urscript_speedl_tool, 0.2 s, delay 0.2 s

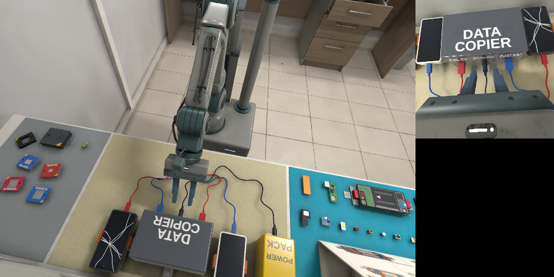R -33 613 215, -10 79 -60, -98 1 17, 33. Base. Camera 700, 5 82 57, 100 -6 0

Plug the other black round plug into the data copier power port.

speedl(in_tool([-0.031, -0.001, -0.162, 0.00, 0.00, 0.00]), a=5)
rq_move(179)
set_base([0.000, 0.000, 0.00])
